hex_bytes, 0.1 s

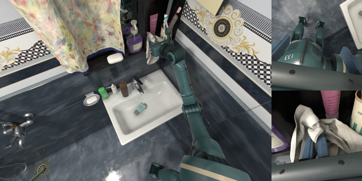R 75 490 561, -43 38 82, 88 0 47, 5. L -66 262 -157, 0 100 0, 30 0 95, 110. Camera 1672, -3 88 47, 100 3 0

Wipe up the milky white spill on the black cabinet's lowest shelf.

7FC7D27F7800800800FFF800800800800800800000
